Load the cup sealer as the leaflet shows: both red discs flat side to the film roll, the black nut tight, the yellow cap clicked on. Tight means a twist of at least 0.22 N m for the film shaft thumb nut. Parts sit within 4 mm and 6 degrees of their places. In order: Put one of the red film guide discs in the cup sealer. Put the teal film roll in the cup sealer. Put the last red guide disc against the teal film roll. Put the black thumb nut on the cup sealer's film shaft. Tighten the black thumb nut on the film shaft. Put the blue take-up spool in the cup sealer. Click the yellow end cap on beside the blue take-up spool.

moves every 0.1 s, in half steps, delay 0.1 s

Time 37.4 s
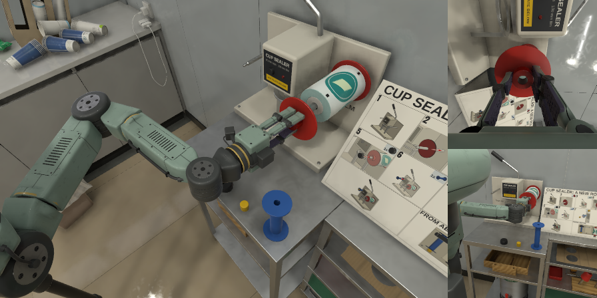C549 R524610359579505561504400503036e402603375

R504494501505500494500
hold
hold
hold
R511502508502502501500
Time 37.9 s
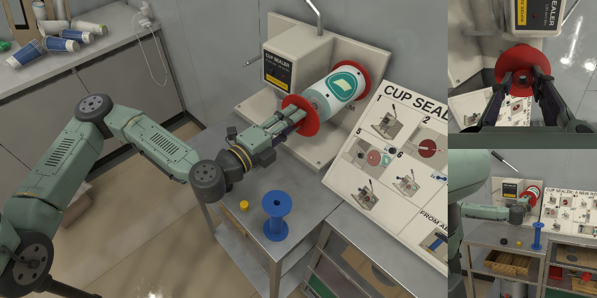C549 R524609359579500561500400500036e403604375

R521502516
R524502521
R524500518
R521500516
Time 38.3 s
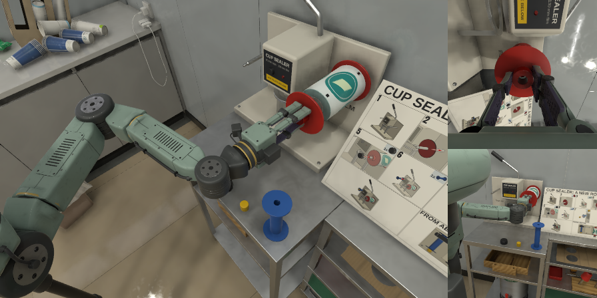C549 R528610362579500561500400500036e404605375

R519500514
R518500513e506496499
R515500514e507492498
R514500511
